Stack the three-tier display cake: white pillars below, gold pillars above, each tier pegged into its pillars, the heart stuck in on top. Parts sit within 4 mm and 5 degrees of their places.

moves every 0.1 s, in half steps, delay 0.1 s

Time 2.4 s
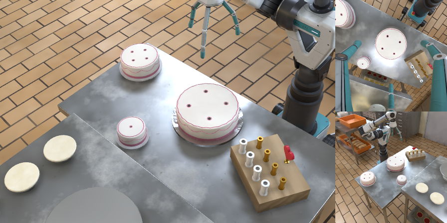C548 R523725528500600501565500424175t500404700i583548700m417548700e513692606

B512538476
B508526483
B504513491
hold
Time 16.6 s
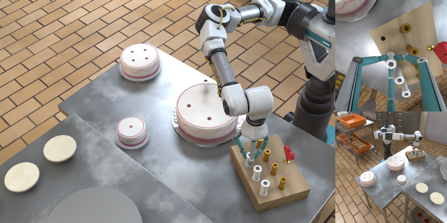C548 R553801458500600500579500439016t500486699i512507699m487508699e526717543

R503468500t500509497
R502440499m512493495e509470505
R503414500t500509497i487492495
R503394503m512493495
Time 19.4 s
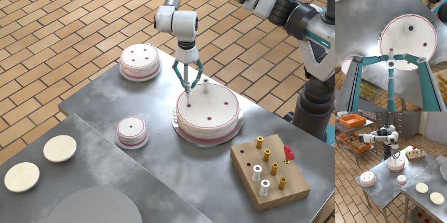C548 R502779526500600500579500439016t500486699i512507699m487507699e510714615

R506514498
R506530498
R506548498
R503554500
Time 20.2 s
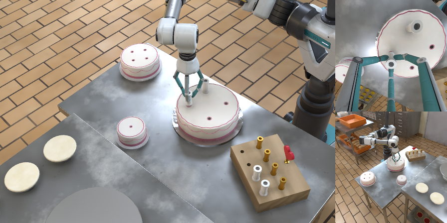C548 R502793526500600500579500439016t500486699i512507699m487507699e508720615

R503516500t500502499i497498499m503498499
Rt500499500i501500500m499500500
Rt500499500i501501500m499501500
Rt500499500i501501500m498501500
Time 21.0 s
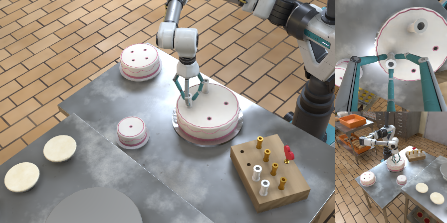C548 R502796526500600500579500439032t500477699i519511699m480511699e508721615

hold
Rm499501501
R503494500
R503490500
R504478499t500500501
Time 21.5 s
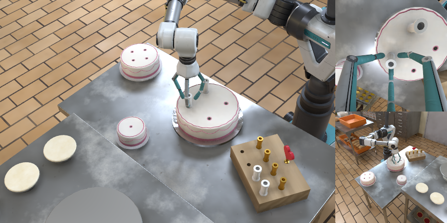C548 R502795526500600500579500439041t500473699i523514700m476514700e508721615

R503460497
R506432495
R509404489e511460488
R519390476
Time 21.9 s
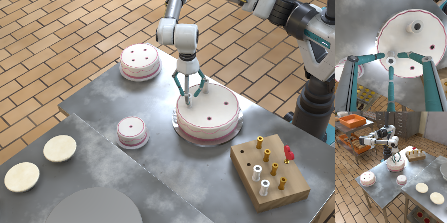C548 R502788526500600500579500439041t500473700i523514700m476514700e509717614

R534394456
R549414430
R560438410
R572458395
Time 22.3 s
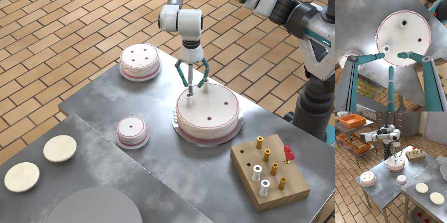C548 R508771518500600500579500439041t500473700i523514700m476514700e511708604

R578478388e513472395
R578494385
R578506385
R579514386
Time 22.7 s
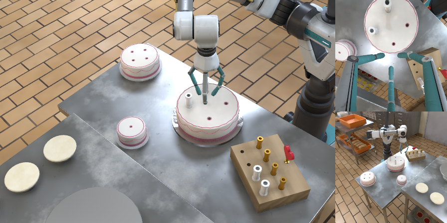C548 R520768499500600501579500439041t500473700i523514700m476514700e514704584

R579520386
R578526388
R576534389
R575540390
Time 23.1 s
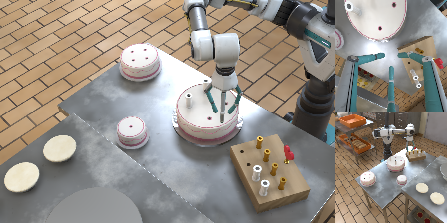C548 R533772479500600501579500439041t500473700i523514700m476514700e519705564

R573544391
R575548393
R573550394e556530393
R569550402e556532406
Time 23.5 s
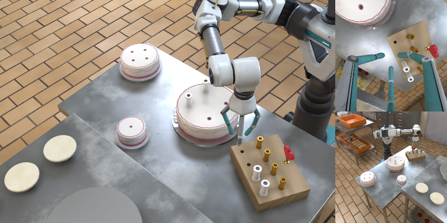C548 R546780461500600501579500439041t500473700i523514700m476514700e528709545

R560542413
R550534432
R535522452
R522514471
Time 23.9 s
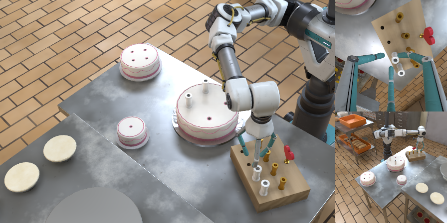C548 R555787446500600501579500439041t500473700i523514700m476514700e537713533

hold
hold
hold
hold
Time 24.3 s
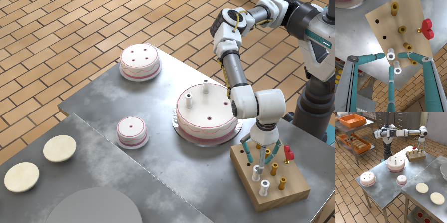C548 R557789444500600500579500439041t500473700i523514700m476514700e538714531

R503514500
R501530502
R501550502
R501556502t500504500i498498500m503498500
R503550500t500509500i493495500m508495500
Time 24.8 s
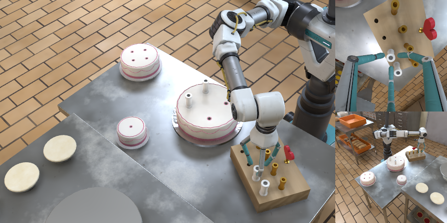C548 R557794444500600500579500439041t500473700i523514700m477514700e536717531

R503536500t500513500i490494500m511494500
Rt500507500i489494500m510494500
R503508500t500506500i495498500m505497500
Rt500504499i498499499m503498499
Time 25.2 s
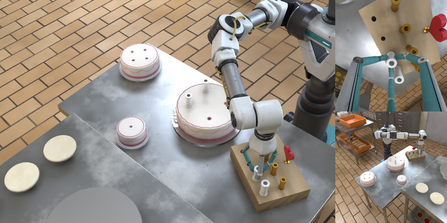C548 R557800444500600500579500439018t500485700i514508700m487507700e536719531

Rt500509497i491495496m509495496
Rt500514495i484491494m516491493
Rt500515494i482490492m518490492
R503488500
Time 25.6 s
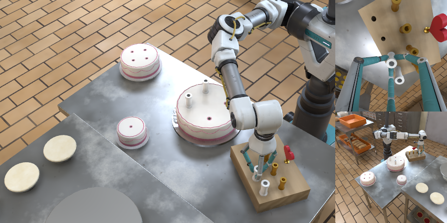C548 R557800444500600500579500439015t500487699i513508699m488507700e536720531

R503468500t500513495
R502438499i483489493
R503412500
R501394504
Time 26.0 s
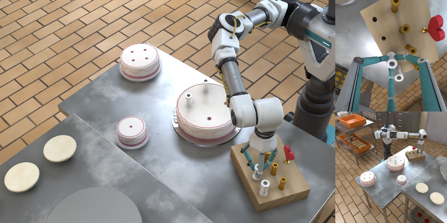C548 R557794444500600500579500439015t500487699i513508699m488507699e537716531

R496382514
R483382533
R470394557
R463418583
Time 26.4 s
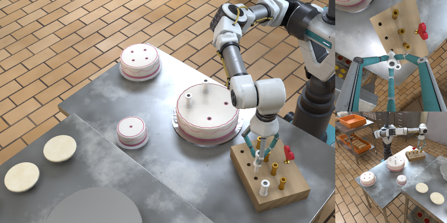C548 R555775447500600500579500439015t500487699i513507699m488507699e537707536

R458444606
R465468621
R470484629e437480618
R476496633
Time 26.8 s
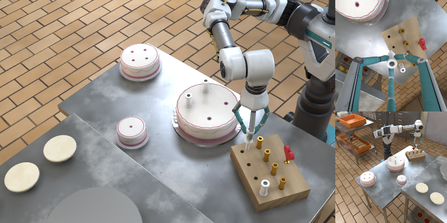C548 R548766465500600499579500439015t500487699i513507699m488507699e526701555

R480502632
R483506632
R486510632
R486512632
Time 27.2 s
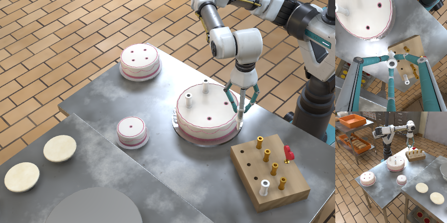C548 R544767488500600499579500439015t500487699i513507699m488507699e517700576

R486512632
R487514631
R489520630t500512496i482490493e482528625
R490528616e488528617
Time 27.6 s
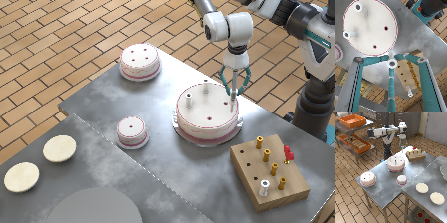C548 R541769510500600499579500439015t500487699i513507699m488507699e513704598

R492538596e492534593
R494540568e493534566
R498538538e494528536
R501526517
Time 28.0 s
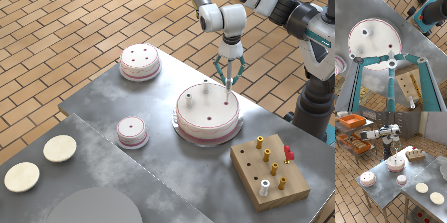C548 R539776526500600499579500439015t500487699i513508699m488507699e511709611

hold
hold
hold
hold
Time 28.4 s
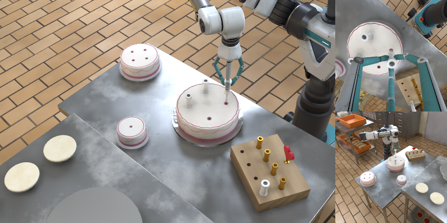C548 R539779528500600500579500439015t500487699i513508699m488507699e511709612

R502514496
R503530495
R502548496
R502554499
R501558502
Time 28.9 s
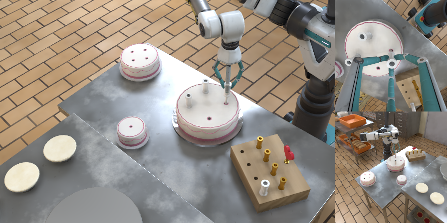C548 R539783527500600500579500439015t500487699i513508699m488507699e510711611

R501558502
R501548502
R503534500t500509498i486493495m514493495
Rt500503499i495497498m505497498
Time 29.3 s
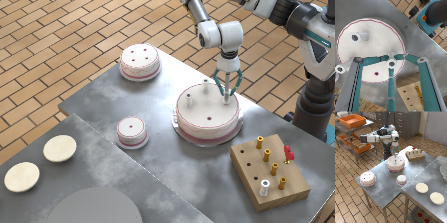C548 R538794527500600500579500439015t500487699i513508699m488507699e508716611

Rt500499500i501500500m499500500
Ri501501500m499501500
Rt500499500i501501500m498501500
Rt500498500i501501500m498501500
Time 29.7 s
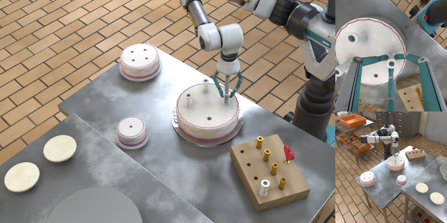C548 R538795527500600500579500439019t500485699i515508699m486508700e508717611

Rt500494500i504503500m495503500
Rt500489500i509505500m491505500
Ri507504500
Rt500495500
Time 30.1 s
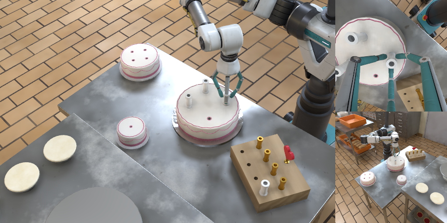C548 R538795527500600500579500439036t500476699i522512699m479512700e508717611

hold
R502496499
R502492499
R503480500
R503462500
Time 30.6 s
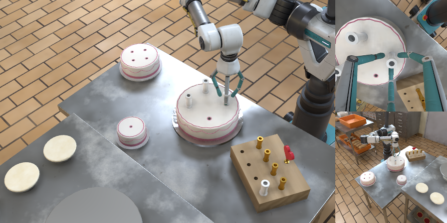C548 R538795527500600500579500439041t500473699i524513699m477513700e508716611

R506444495e508478504
R508434485e509470495
R513438460e509466464
R519452426e505470428
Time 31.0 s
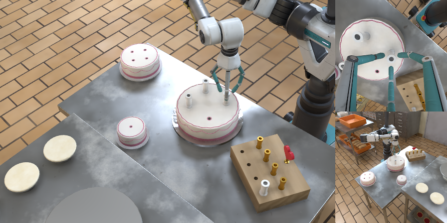C548 R539786526500600500579500439041t500473699i524513699m477513700e510711609

R526472397e504474400
R530490381e509480380
R532502374
R532506374
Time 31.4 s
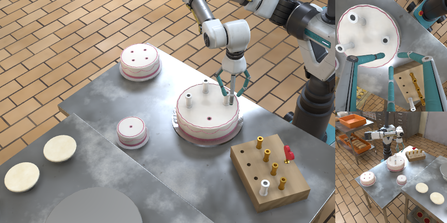C548 R543782509500600501579500439041t500473699i524513699m477513700e512707589

R532508374
R532510374
R531510372
R532510374
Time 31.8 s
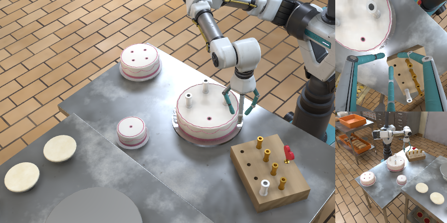C548 R548783487500600501579500439041t500473699i524513699m477513700e517707567

R532508374
R532508374
R532510374
R532510374
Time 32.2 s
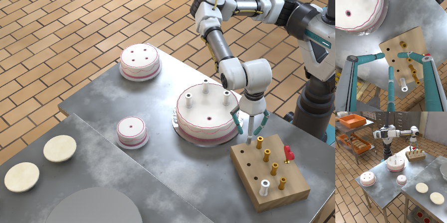C548 R553785465500600501579500439041t500473699i524513699m477513700e526710547

R532510374
R532508376
R531508385
R527508399
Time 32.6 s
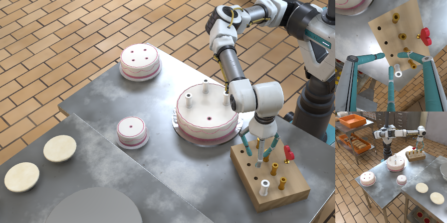C548 R558787444500600501579500439041t500473699i524513699m477513700e540716528

R521504422
R515502446
R510500468
R506500485
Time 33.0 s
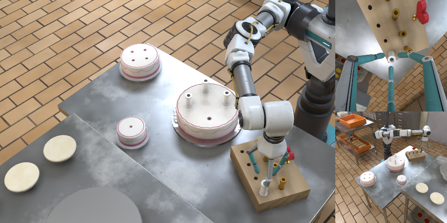C548 R561788430500600501579500439041t500473699i524513699m477513700e551720519

hold
hold
hold
hold
hold
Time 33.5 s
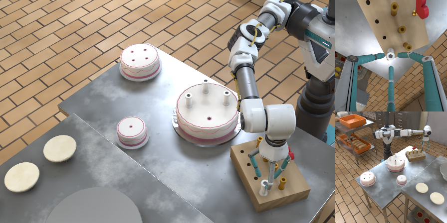C548 R561788429500600500579500439041t500473699i524513699m477513700e551720518

R501498502
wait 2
R500514503
R500532503
R500552503
R501558502t500503500i498499500m503499500
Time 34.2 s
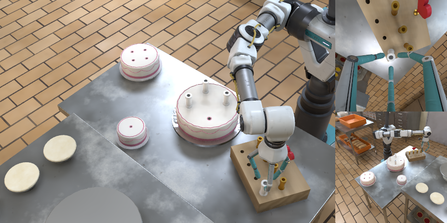C548 R561793429500600500579500439041t500473699i524513699m477513700e550722519

R501550502t500508500i493496500m507496500
R503536500t500512500i490494500m511494500
R501518502t500512500i490494500m510494500
Rt500503499i496498499m504498499
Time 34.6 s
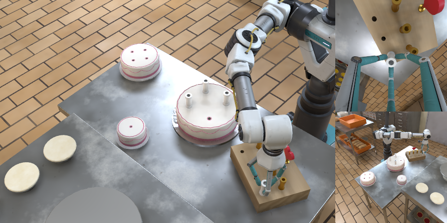C548 R561800429500600500579500439018t500485700i515508700m487508700e549726518

Rt500507497i491495496m509495496
Rt500512496i484491494m515491494
Rt500513496i483491494m517490494
Rm516491494
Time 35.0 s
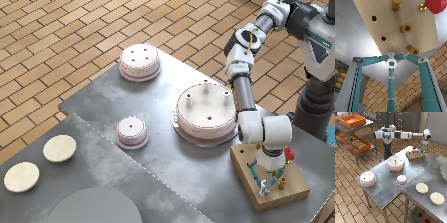C548 R561801429500600500579500439015t500487699i513508699m488507699e549726518

R503488500i484491494
R503466500
R503438500
R504412502
R501392507
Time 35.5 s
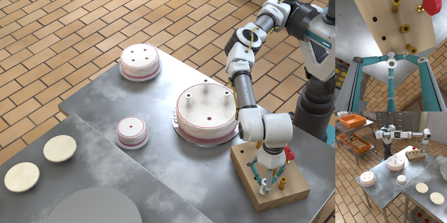C548 R561794429500600500579500439015t500487699i513508699m488507699e550722519

R497382515
R487384532
R477396553
R463418578
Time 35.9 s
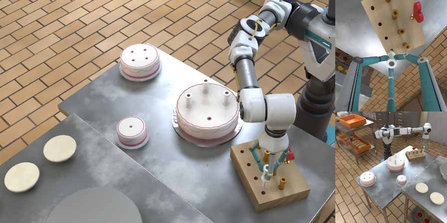C548 R560775432500600500579500439015t500487699i513508699m488507699e550712523

R453444600e420450588
R445468614e413460602
R443486621
R441498623
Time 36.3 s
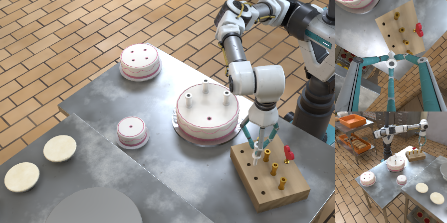C548 R551766449499600499579500439015t500487699i513508699m488507699e535704540

R441506623
R443512621
R443518621
R444522620
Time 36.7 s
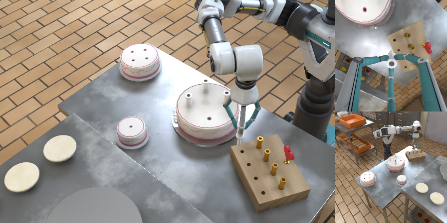C548 R540768470500600499579500439015t500487699i513508699m488507699e521703560

R444526617
R445530614
R445532614
R449532608e469526609
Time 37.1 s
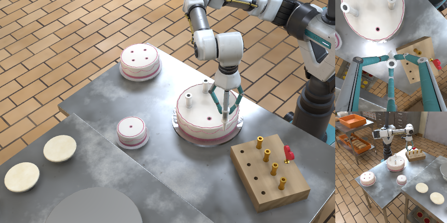C548 R530773490500600499579500439015t500487699i513508699m488507699e513707581

R455528595e477524597
R468522574e486518574
R478514552
R489508530
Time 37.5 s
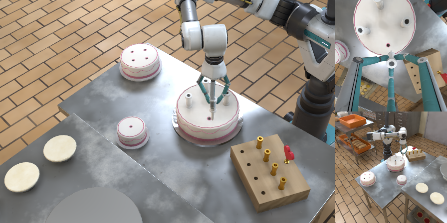C548 R522778506500600499579500439015t500487699i513507699m488507699e510710595

hold
hold
R503498500
hold
hold
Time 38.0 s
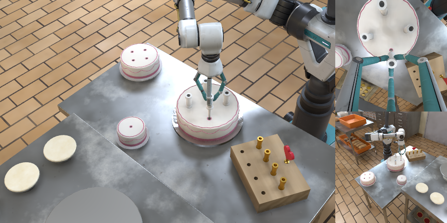C548 R521779509500600500579500439015t500487699i513508699m488507699e510710597

R502514499
R503530497
R502546499
R502554499
R501558502
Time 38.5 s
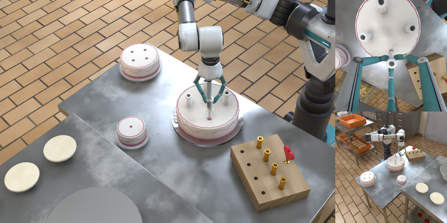C548 R521784508500600500579500439015t500487699i513508699m488507699e509713597

R503558500t500511496m517491493
R503548500
R503534500t500508497i487493495m513494495
Rt500503500i496497499m504498499
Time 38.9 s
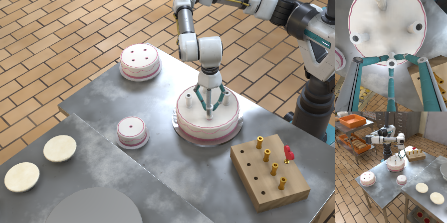C548 R521794509500600500579500439015t500487698i513508699m488507699e507717596

Rt500499500i501500500m499500500
Rt500499500i501501500
Rt500498500i501501500m498501500
Rt500498500i501501500m498501500
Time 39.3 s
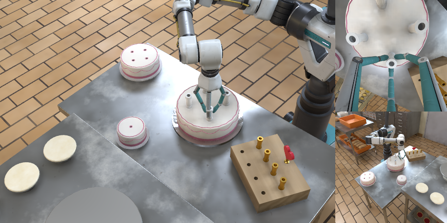C548 R521795509500600500579500439019t500485699i515508699m486508699e507718597

Rt500494500i505503500m495503500
Rt500490500i508505500m491505500
hold
Rt500495500
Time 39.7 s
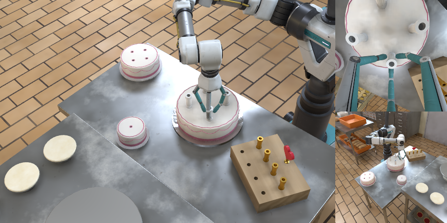C548 R521795509500600500579500439036t500476699i522512699m479512699e507718597

hold
R503496497
hold
hold
hold
